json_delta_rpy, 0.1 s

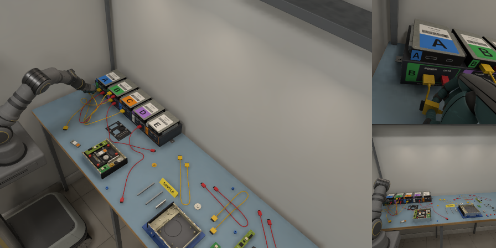R 580 185 43, 9 41 -91, 84 -52 -16, 0, tips 14 30 91, 16 46 93, 6 37 53. Base. Camera -26 -1078 1203, 54 45 -72, 71 -70 10

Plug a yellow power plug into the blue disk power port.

{"arm": {"position": {"x": 1.1, "y": 0.6, "z": 4.7}, "rotation": {"roll": 2.1, "pitch": 1.1, "yaw": -3.4}, "grip": 0.01}}
